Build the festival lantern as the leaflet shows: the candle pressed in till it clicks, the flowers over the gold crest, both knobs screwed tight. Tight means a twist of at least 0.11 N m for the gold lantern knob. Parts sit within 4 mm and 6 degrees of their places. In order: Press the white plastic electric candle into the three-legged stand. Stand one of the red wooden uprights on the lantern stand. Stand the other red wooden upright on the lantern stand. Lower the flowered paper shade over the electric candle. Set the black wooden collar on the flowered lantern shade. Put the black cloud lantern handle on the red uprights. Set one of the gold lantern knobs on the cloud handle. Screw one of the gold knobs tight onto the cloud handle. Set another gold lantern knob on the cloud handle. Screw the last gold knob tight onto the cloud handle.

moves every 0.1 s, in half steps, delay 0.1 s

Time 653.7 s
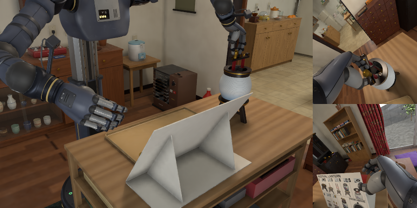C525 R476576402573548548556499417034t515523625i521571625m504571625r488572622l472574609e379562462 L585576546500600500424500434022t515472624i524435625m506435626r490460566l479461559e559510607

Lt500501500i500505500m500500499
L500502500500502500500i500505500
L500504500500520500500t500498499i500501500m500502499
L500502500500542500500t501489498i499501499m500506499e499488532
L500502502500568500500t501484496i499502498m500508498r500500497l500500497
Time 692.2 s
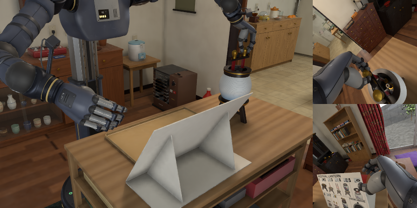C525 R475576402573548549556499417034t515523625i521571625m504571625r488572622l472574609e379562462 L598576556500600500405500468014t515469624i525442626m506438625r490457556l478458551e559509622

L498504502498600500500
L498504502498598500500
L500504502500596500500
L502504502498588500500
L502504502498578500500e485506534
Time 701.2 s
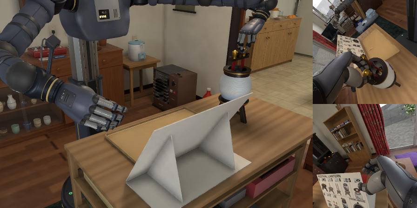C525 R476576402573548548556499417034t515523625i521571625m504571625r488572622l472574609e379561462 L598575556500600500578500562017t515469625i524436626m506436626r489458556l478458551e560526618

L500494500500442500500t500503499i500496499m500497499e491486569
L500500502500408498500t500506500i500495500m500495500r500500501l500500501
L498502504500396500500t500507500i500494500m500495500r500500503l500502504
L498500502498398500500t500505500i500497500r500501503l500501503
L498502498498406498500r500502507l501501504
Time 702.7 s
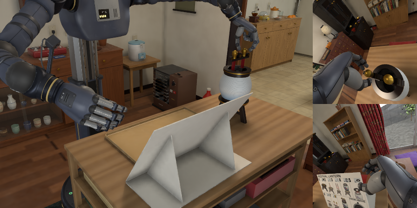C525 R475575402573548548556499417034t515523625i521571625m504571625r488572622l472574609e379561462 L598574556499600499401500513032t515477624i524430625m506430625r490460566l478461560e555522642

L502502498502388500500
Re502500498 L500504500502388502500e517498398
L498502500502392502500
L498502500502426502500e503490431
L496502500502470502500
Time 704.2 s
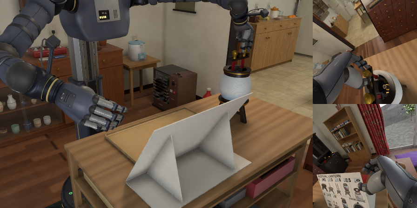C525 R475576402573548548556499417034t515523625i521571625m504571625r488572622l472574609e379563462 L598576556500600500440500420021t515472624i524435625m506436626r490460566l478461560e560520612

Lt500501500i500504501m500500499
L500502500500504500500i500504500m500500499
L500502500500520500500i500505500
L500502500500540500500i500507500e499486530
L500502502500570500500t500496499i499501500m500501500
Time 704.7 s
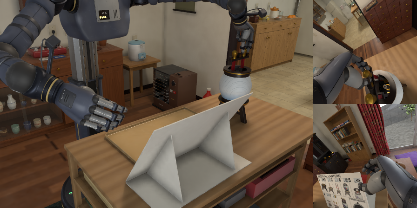C525 R476576402573548549556499417034t515523625i521571625m504571625r488572622l472574609e379563462 L598576556500600500432500427019t515473625i524440626m506437625r490460566l478461560e560520614

L498502502500594500500t500490498i499502499m500503499r500500499l501500499
L498502502500604500500t501488497i499501498m500504499r500500497l501500497
L498502502498608500500t500489497i499503498m500505498
L500502502498608500500t500489497i499504498m500507497r500500497
L500502502498606500500t499489497i499505498r500500497l501500497
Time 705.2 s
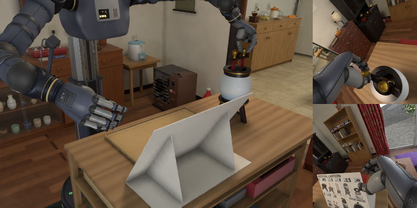C525 R475576402573548549556499417034t515523625i521571625m504571625r488572622l472574609e379562462 L597576556499600501400499508014t517469624i523442625m506436625r490460563l479461557e557520635

L500502500498596500500t499487496i499506498m499508497
L500502500498586498500t499485495m499509496r500500497
L502502500498580500500r500499497l500500498
Re498496496 L502502502498576500500l500500498e495496511
L502502500498576500500r500499497l500499498
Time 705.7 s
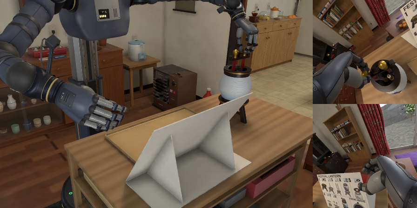C525 R475575402573548548556499417034t515523625i521571625m504571625r488572622l472574609e379562462 L597576556500600501440499580013t517468624i523443624m506437625r490460559l479461554e552522649

L502500500498576500500
L502502500498578502500
Re498496498 L502502498500578502500t498486496r500499499l500499499e518518460
L500502498500588500500
L500502498500600500500
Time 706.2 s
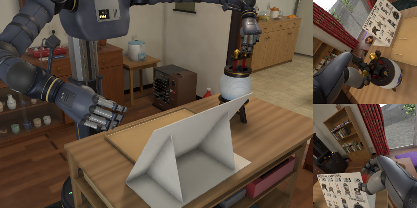C525 R475576402573548548556499417034t515523625i521571625m504571625r488572622l472574609e379562462 L598576556500600501509499600013t516468624i523444624m506437625r490459557l479459552e554524643

L500502498500606502500r499499499l500499499
L500502498500606502500
L500502498500576500500
L498502498502534500500
L498500502502508500500
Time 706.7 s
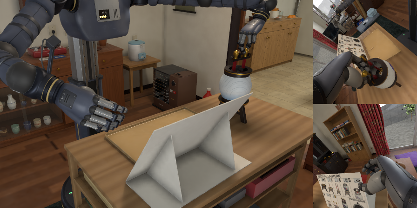C525 R476576401573548548556499417034t515523625i521571625m504571625r488572622l472574609e379562462 L598576556500600499579501561013t516468624i523444624m506437625r490458556l478458551e560527619

hold
hold
Lt498486495i499504499m500510496r500499500
hold
hold
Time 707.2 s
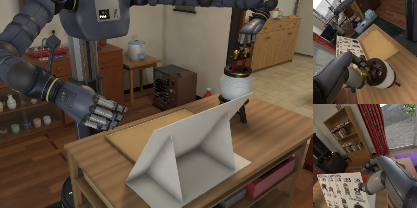C525 R476576402573548548556499417034t515523625i521571625m504571625r488572622l472574609e379562462 L598576556500600500580500560013t515468624i523444624m506437625r490457556l478458551e560527617

hold
hold
hold
hold
L500498500500498500500t499491498i500502499m500506498
L500496500500494500500t500499500i500501500m500501500
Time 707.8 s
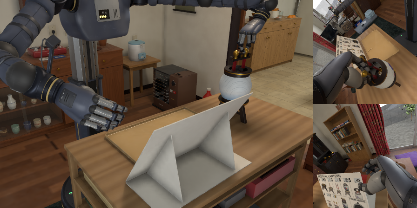C525 R476576402573548548556499417034t515523625i521571625m504571625r488572622l472574609e379562462 L598576556500600500580500560013t515468624i523444625m506437625r490457556l478458551e560527617

L498492500500488500500t500501500i500499500m500499500
L498492500500476500500t500502500i500497500m500498500
L500494500500442500500t500503500i500496500m500497500e489490570
L500500502500408500500t500506500i500491501m500494500r500501501l500501501
L498502504500396500500i500490501m500494500r500501502
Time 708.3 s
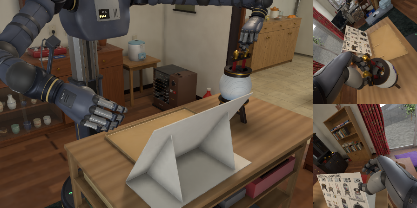C525 R476576401573548549556499417034t515523625i521571625m504571625r488572622l472574609e379562462 L598574556500600501555500583020t515472624i523440625m506433625r490457556l478458551e559526625

L498502502500398498500i500491500r500502506l500501504
L498502498498406498500m501499500r500501504l501503505e475482571
L498502496498414498500m501501500l501501506
L500502498498420500500r500502503
L500502500498422500500m500501500r500502503l500499503
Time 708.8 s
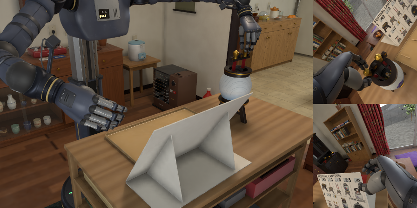C525 R475576402573548549556499417034t515523625i521571625m504571625r488572622l472574609e379562462 L597574556500600501470499595032t515476624i523430625m507429625r490459561l478461557e553523647

L498504500500422500500r500501503
L500502500500418500500r500500502
L500502500500412500500
L502502498500406500500r500499501l501501501
L502502498500398500500r500499501e528496437
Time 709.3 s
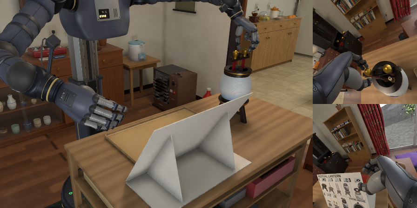C525 R476575402573548548556499417034t515523625i521571625m504571625r488572622l472574609e379562462 L597574556500600500412500547032t515477624i523430625m506430625r490461565l478460559e552523647

L500502498502390500500r500499501
L500502500502388500500e528496405
L500504498502388500500
L500504500502388502500e517500396
Re498500498 L498504500502394502500e510488402
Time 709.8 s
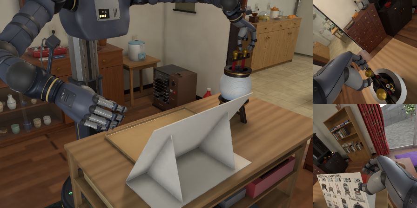C525 R475576402573548548556499417034t515523625i521571625m504571625r488572622l472574609e379561462 L598574556501600499414500449032t515477624i523430625m506430625r490460566l479461560e559523626

L498502500502432502500
L498500498502474502500
hold
L498502502
hold
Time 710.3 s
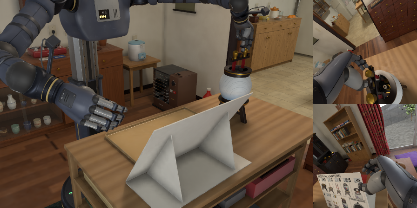C525 R475575402573548548556499417034t515523625i521571625m504571625r488572622l472574609e379562462 L598574556500600500442500419032t515477624i523430625m506430625r490460566l479461560e560522612

hold
hold
L498504500
hold
L500502502
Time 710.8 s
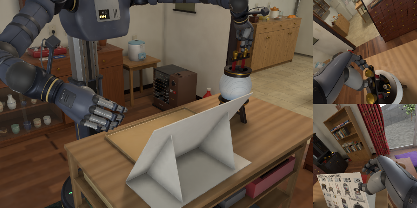C525 R475576402573548548556499417034t515523625i521571625m504571625r488572622l472574609e379562462 L597574556500600500441500419032t515477624i523430625m506430625r490460566l479461560e560522612

hold
hold
L502508496t500495500i500503500m500505500e499490494
L503512494e499488494
L504508496i500503500m500505500e500492496
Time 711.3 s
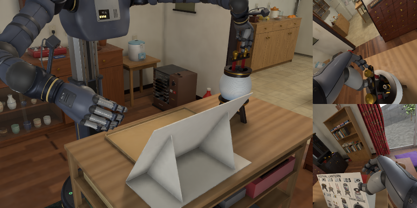C525 R476576402573548548556499417034t515523625i521571625m504571625r488572622l472574609e379562462 L598575556500600500441500419028t515474624i523431625m506432625r490460566l479461560e560522612

Lt500496500i500503500m500505500e500494498
Lt500496500i500503500m500505500
Li500503500m500505500
Lt500501500i500503500m500501499
L498502500500502500500i500503500m500500499
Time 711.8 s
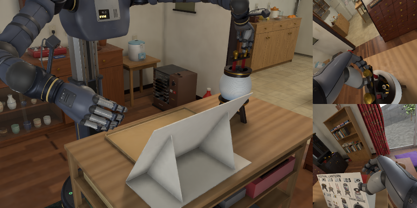C525 R476576402573548548556499417034t515523625i521571625m504571625r488572622l472574609e379562462 L598576555500600500441500419019t515471625i523436625m506438626r490460566l479461560e560521611

L500502500500518500500i500504500e499488514
L500502500500540500500i500504500
L498502502500572500500i500504500e497486563
L498502504500596500500t500492498i500501499m500503499l500500499
L496502504498606500500t501487497i499502499m500505498r500500497l500500497
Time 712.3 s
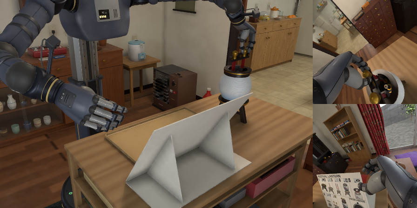C525 R476576402573548549556499417034t515523625i521571625m504571625r488572622l472574609e379562462 L598576555500600501414500449019t515473625i524440625m506437625r490460566l479461560e560519618

L496502504498608500500t501482495i499505498m499508497l501500497
L498502504500610500500i499506498m499509497r500500497
L498502502500608500500i499507497r500500497l501499497
L498502502498598500500m500510496
L500502502498590500500t499485495i499506498r500500497
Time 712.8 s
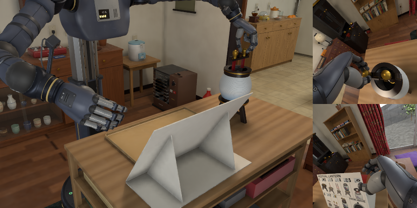C525 R475575402573548549556499417034t515523625i521571625m504571625r488572622l472574609e379562462 L597576556500600501411499545015t516469624i523441624m506437625r490460562l479461556e554521643

L502502502498584500500r500500497l500500498
L502502500498578500500
Re498496498 L502502500498576500500r500499497l500500498e502496498
L502502500498576502500
L502502500498578502500
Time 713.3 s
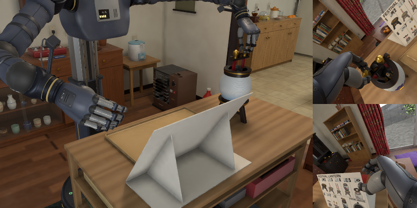C525 R475576402573548548556499417034t515523625i521571625m504571625r488572622l472574609e379562462 L598576556501600501467499594015t516469624i523441624m506438625r490460558l479460553e552522648

Re498496498 L502502498498580500500t499484495r500499499l500499499e518520458
L502502498500590500500
L500504500500602500500
L500502500500608500500r499499499l500499499
L500502498502606500500
